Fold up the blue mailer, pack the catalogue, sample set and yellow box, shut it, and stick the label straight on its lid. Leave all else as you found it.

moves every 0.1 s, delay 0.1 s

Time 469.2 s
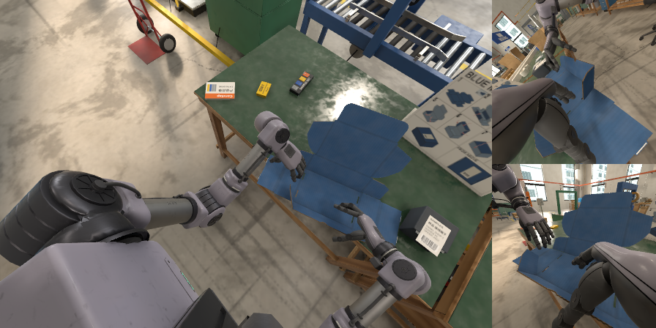C568 R584674260442577525524487596096t515487623i525598627m505599625r484601622l461597605e545650173 L539675311504600499422503563096t515512623i526396625m505394626r484394622l460398603e472647269

R517498473522507499500t500507502i499493499m500490500r501490500 L505482504500501501500
R517502476522507499500t500510502i499492500m500490500r501490500l501496502 L509484506
R515507482520507499500t500510501i499491500m500489500r501489500l501494502 L512487507500501501500
R508514496513505500500t500510500i499490500m500489500r501489500l502492502 L514490508500501502500
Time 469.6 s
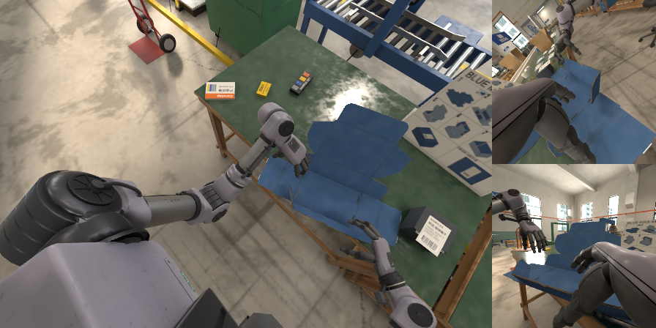C568 R590673251447567551531460586082t515491624i524589625m505587625r485589622l462594607e550644150 L541669312503600499423503563096t515512623i526396625m505394626r484394622l460398603e476645272

R502520509505503500500t500510500i499489500m500489500r501489500l502491501 L516492510500501502500
R498521517t500510500i499489500r501489500l502490500 L517493511500501502500
R497520516t500505500i500495500m500495500r500495500l501495500 L515494509501502501500
R498513509t500505500i500495500m500495500r500495500l501495500 L509496505
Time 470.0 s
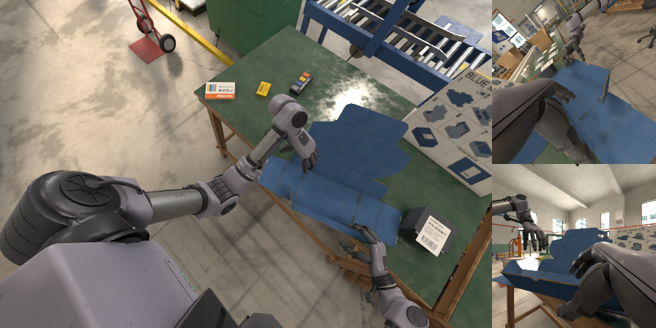C568 R593680252451559564536447577053t515506624i523574626m505572625r487573622l465582609e549646153 L548664316500600499424501564096t515512623i526396625m505394626r484394622l460398603e483640277

Rt500505500i499494500m500495500r500495500l501495500 L503499502500500500500
Rt500505500m500495500l501495500
Rt500506500i499494500m500495500r500495500l501495500
Rt500506500i499494500m500495500r500495500l501495500
